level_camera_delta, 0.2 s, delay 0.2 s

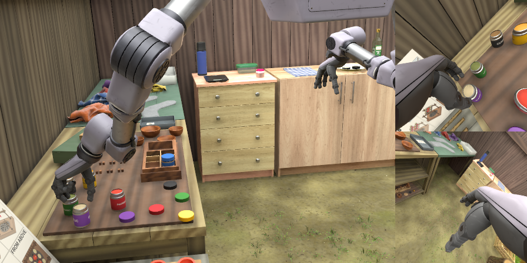R 479 356 1541, 0 100 0, -32 0 95, 96, tips 15 -12 123, 26 105 124, 5 106 125, -16 106 122, -40 102 103. L -354 501 1006, 0 100 0, 98 0 -17, 55, tips 15 -12 124, 24 -81 125, 5 -82 125, -11 -40 66, -27 -37 59. Base. Camera 600, -2 31 95, 100 5 0

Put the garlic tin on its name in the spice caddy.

Rt500500500 L501518500499499500501t500500500i500500500m500500500r500500500l500500500
